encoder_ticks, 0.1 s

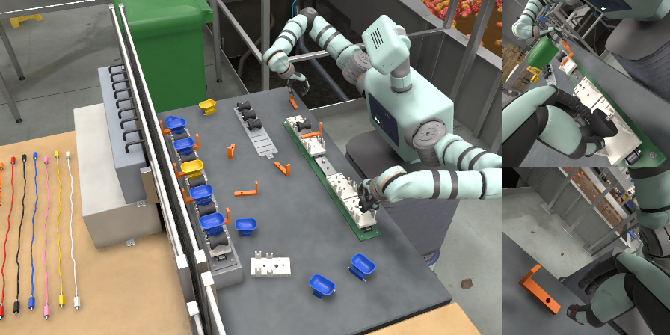R joints 121 98 -98 124 -93 133 4, 338 -315 926, 0 0 -100, -100 6 0, 26, tips 13 20 104, 18 58 105, 3 59 105. L joints 80 118 -58 118 -57 86 82, 387 326 956, 0 -1 -100, 0 100 -1, 21, tips 13 -22 104, 18 -53 105, 4 -57 105. Torso joints 121. Base. Camera 966 1043 1904, -22 -70 -68, -95 32 -2
3430,3167,932,3461,987,3562,2092,26,13,20,104,18,58,105,3,59,105,2964,3392,1390,3395,1396,3031,2986,21,13,-22,104,18,-53,105,4,-57,105,121,0,0,2048

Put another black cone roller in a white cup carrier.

3430,3167,932,3462,987,3562,2093,26,13,20,104,18,58,105,3,59,105,2958,3394,1385,3397,1394,3026,2982,6,15,-45,96,17,-38,99,4,-50,102,121,0,0,2048
